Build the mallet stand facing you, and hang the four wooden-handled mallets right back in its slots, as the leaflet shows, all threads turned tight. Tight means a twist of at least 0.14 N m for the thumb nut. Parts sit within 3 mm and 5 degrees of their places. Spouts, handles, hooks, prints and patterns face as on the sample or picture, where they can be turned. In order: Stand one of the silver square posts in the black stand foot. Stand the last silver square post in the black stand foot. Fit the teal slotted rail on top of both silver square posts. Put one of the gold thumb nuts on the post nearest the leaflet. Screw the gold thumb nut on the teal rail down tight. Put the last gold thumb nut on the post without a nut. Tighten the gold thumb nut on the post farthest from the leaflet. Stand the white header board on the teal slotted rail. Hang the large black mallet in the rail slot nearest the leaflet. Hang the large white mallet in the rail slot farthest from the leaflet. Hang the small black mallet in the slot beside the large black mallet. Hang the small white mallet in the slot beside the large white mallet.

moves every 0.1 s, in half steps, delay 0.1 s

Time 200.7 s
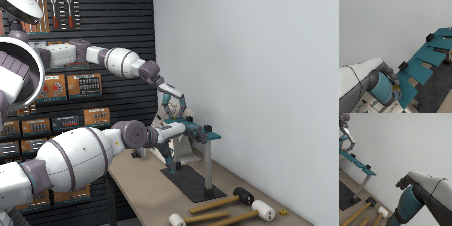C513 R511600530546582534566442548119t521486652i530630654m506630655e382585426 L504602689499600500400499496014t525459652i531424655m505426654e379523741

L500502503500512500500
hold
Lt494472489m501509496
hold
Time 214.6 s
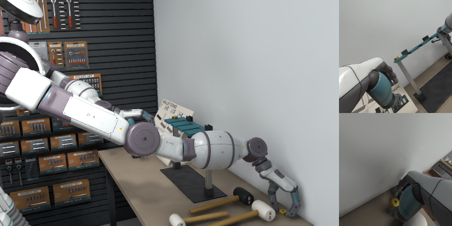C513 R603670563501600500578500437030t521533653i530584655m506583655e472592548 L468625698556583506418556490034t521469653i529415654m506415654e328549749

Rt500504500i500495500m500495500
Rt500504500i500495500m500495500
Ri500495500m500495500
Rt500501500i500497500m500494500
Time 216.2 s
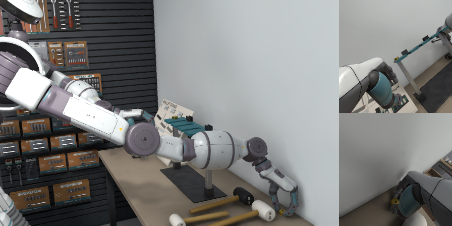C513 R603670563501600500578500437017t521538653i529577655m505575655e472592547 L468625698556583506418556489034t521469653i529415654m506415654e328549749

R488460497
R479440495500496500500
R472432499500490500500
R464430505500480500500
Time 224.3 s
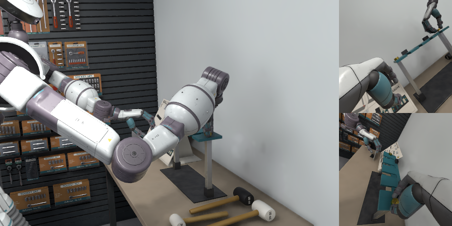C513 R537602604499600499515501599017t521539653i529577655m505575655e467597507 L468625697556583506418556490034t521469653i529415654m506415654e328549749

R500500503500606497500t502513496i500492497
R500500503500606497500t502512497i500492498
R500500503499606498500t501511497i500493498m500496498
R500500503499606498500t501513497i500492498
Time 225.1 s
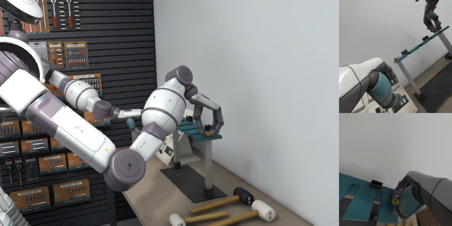C513 R537602605499600501600501492017t521538653i530577655m506575654e461609525 L468625698556583506418556489034t521469653i529415654m506415654e328549749

R500500500497524500500t502511497
R499500498497520500500i499493498
R500498503499520498500e508492514
R500494513499518498500e545442469
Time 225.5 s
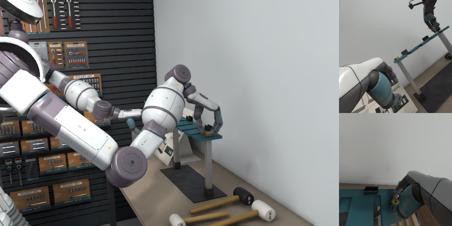C513 R537602605500600500597500476017t521538653i530577655m506575654e461609528 L468625697556583506418556490034t521469653i529415654m506415654e328549749

R501498504500518500500t501508498i500495499m501497499e572394422
R501500492498512501500t501502500i500498500m500499500e559408429
Rt500499500i501500500m500500499
Rt500499500m500500499
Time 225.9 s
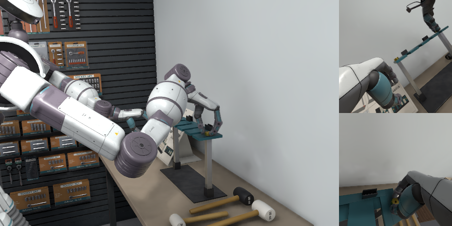C513 R537602605501600499593499464019t521538654i530577655m506576655e471594518 L468625697556583506418556490034t521469653i529415654m506415654e328549749

Rt500499500i500501500m500501500
Ri499501499m500501500
Rt500497499i499504499m500504500
Rt500494500i500508499m500509500
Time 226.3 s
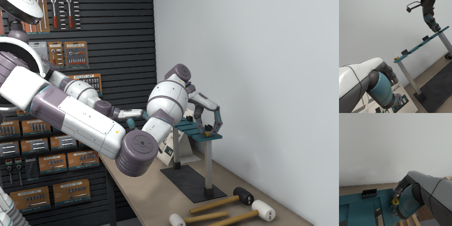C513 R537602605500600500593500464022t521536654i530579655m506577654e471594518 L468625698556583506418556489034t521469653i529415654m506415654e328549749

Rt500494500
Rt500496500i500504500m500505500
Rt500499500
Ri500499500
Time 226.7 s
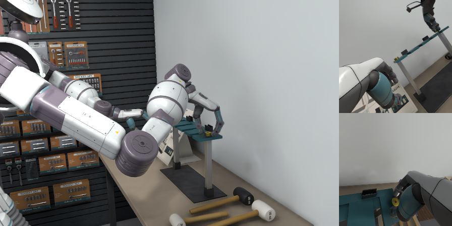C513 R537602605500600500593500464035t521530653i529586654m506586654e471595518 L468625698556583506418556489034t521469653i529415654m506415654e328549749

hold
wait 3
R500500500500494500500
R500500500500468500500
R499500498500436500500e494488428
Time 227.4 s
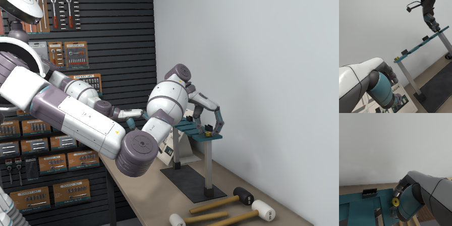C513 R537602605500600500596500472034t521531653i530585654m506586654e471594516 L468626698556583506418556489034t521469653i529415654m506415654e328549749

R498500494501406502500
R498500494502390503500
R499500496504386502500
R500498497506386501500
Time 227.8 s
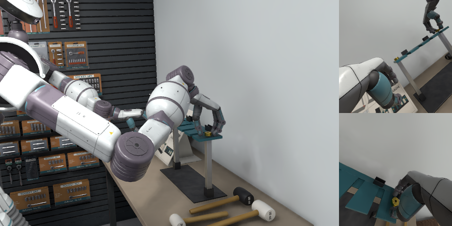C513 R536602605499600498595501531034t521531653i530585654m506586654e470591502 L468625697556583506418556490034t521469653i529415654m506415654e328549749

R502498499506390501500e501456437
R502498499504394502500e520422443
R503496498504400502500e532400459
R502498496505404504500e530426490
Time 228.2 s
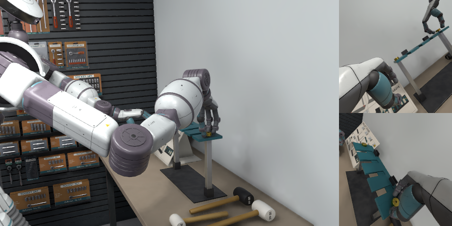C513 R536602604500600498541502591034t521531653i530585654m506586654e472577488 L468625698556583506418556489034t521469653i529415654m506415654e328549749

R503496498505406504500
R502500499502404503500
R504498502501400502500
R502498503501392502500
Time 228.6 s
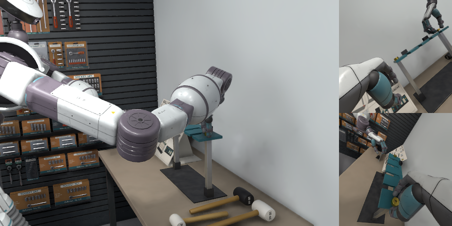C513 R537602604500600499486501599034t521531653i530585654m506586654e476572492 L468625697556583506418556490034t521469653i529415654m506415654e328549749

R502500503500386503500t500501500m500499500
R501498502500392503500t500505500i500496500m500496500e537460614
R502496503498408501500i500493500m500492500e531452596
R501496502498442501500t500505500i500490500m500495500
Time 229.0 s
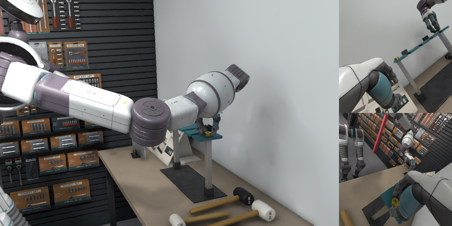C513 R537602604500600501419499558027t521534653i530582654m506582654e484565516 L468625698556583506418556489034t521469653i529415654m506415654e328549749

R500498500497474502500t500504500i500495500m500495500
Rt500504500i500501500m500496500
Rt501504499i500499499m500499500
R500500500499500498500t501507498i500494498m500499499
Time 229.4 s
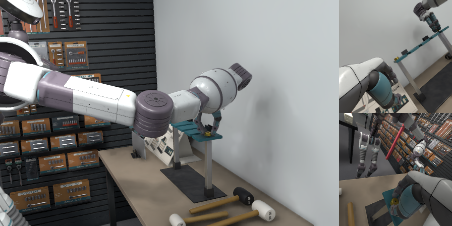C513 R537601604499600500413499549021t521537653i530580655m506577655e485563521 L468625697556583506418556490034t521469653i529415654m506415654e328549749

Rt501508498i500492498m500499499
Rt501506498i500494498
R500500500500512500500t501505499i500495499m500498500e499498486
R500500500500538500500
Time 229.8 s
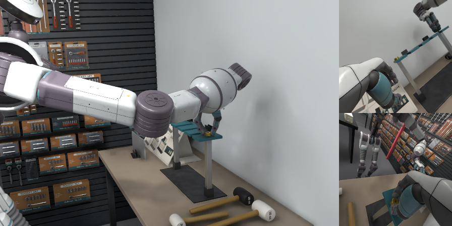C513 R537602604500600499414500551019t521537653i530577654m506577654e485563520 L468625698556583506418556489034t521469653i529415654m506415654e328549749

R499500498500568500500m500499500
R496500498500592500500t501507499i499494499
R498500497502606499500t501509498e464526385
R497500500502608499500t502510497i499493498m500498499
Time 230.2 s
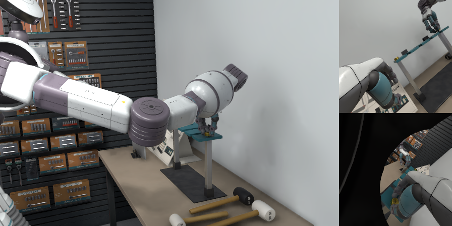C513 R537602604499600498455501589019t521538653i530578655m505576654e481568503 L468625698556583506418556490034t521469653i529415654m506415654e328549749

R497500500502606499500t502511497i500491498
R497502502503600498500t502512497i500490497m501497499
R498500501503594498500t502512497m501497499
R498502501502590499500e477514455
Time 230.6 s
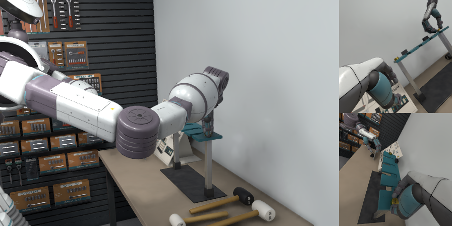C513 R537601604499600499522501598018t521538653i530577655m506576654e475569487 L468625698556583506418556490034t521469653i529415654m506415654e328549749

R498500501502590499500
R500500503500590497500
R500500503500592497500
R500502503499596498500
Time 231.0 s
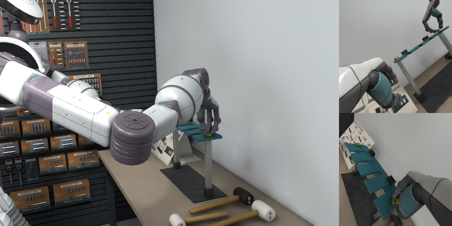C513 R537601604499600500574501567018t521538653i530577655m506576654e473572484 L468625697556583506418556490034t521469653i529415654m506415654e328549749

R500502503498604497500
R500500503498610497500
R501500504496614498500e524524599
R501500504496614498500
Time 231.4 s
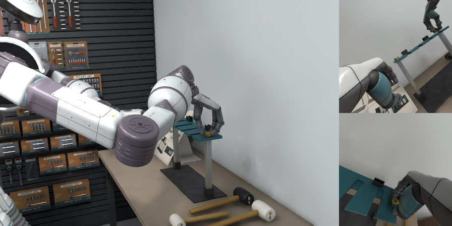C513 R537602604499600501600501500018t521538653i530577655m506576654e476577498 L468625697556583506418556490034t521469653i529415654m506415654e328549749

R501500504496594498500
R500500503496566498500e516500573
R500500503496548501500e531444535
R498500501497542500500e544396515
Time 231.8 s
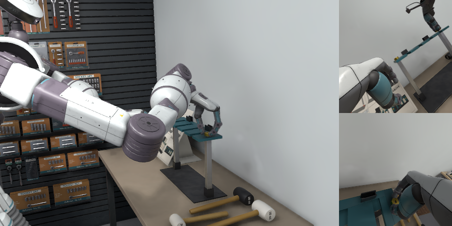C513 R537602605500600501589501454018t521538653i530577655m506576654e478580511 L468626698556583506418556489034t521469653i529415654m506415654e328549749

R500500500497540500500e543378511
R500500500498542501500t503509498i499493498e536382518
R501500502498550501500t501503499i500498499m500499499e533378535
R501502502498560501500t499500500i500501500m500501500e529378549
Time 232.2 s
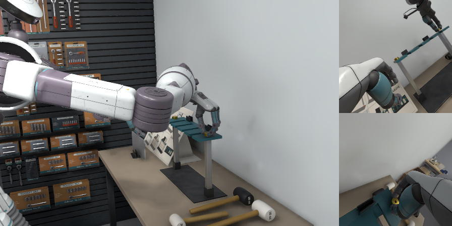C513 R537602605501600500568500427018t521538653i530578655m506577654e487552515 L468625698556583506418556489034t521469653i529415654m506415654e328549749

R503500500498546501500t499499500e518414541
Rt500499500m500501500
Rt500499500i500501500m500501500
R499498498501500502500t500497500i500503500m500503500
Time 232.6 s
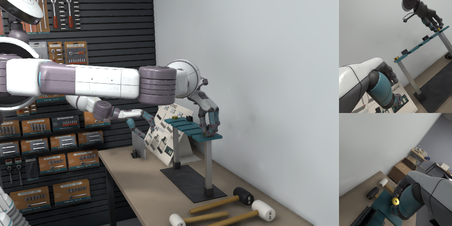C513 R537602605500600500552500414022t520536653i530579655m506578654e490542521 L468626698556583506418556489034t521469653i529415654m506415654e328549749

Rt501493500i500507500m500508500
Rt501493500m500507500
R500500503t501496500i500504500m500504500
R500500503500498500500t501500500
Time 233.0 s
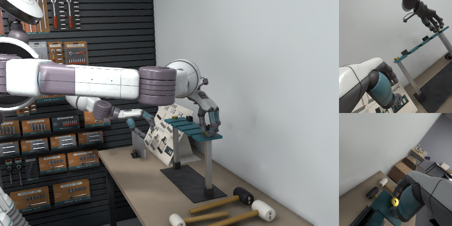C513 R537602605500600500551500414035t521530653i530586655m506585654e490542520 L468625698556583506418556489034t521469653i529415654m506415654e328549749

R500500500500476500500i499500500e499474481
R499500498500446500500
R499496496500418500500e491462424
R496502495501402502500
